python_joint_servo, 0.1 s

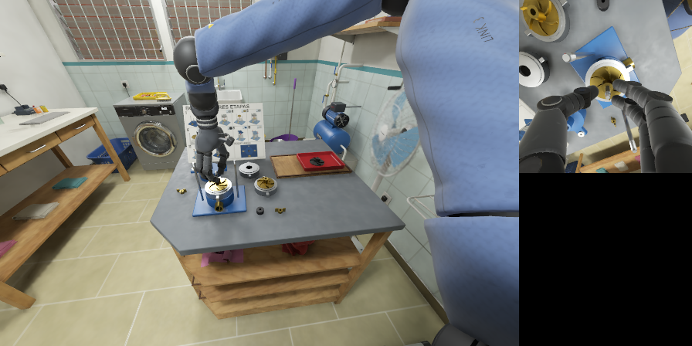R joints 130 16 -115 110 -65 31 41, 673 31 139, 1 0 -100, -78 63 -1, 22, tips 0 -23 177, 15 21 178, -15 21 178. Torso joints 495. Base. Head -12 36. Camera 142 -21 507, 79 -16 -59, -20 -98 0
arm.servo_j([2.264, 0.283, -2.007, 1.912, -1.136, 0.535, 0.711])
arm.gripper.move(0.022)
arm.move_thumb(0.000, -0.023, 0.177)
arm.move_index(0.015, 0.021, 0.178)
arm.move_middle(-0.015, 0.021, 0.178)
torso.move(0.495)
base.move(0.000, 0.000, 0.000)
head.move(-0.201, 0.620)

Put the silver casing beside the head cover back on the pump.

arm.servo_j([2.318, 0.284, -2.000, 1.886, -1.157, 0.602, 0.685])
arm.gripper.move(0.063)
arm.move_thumb(0.000, -0.047, 0.177)
arm.move_index(0.015, 0.046, 0.178)
arm.move_middle(-0.015, 0.046, 0.178)
head.move(-0.199, 0.620)
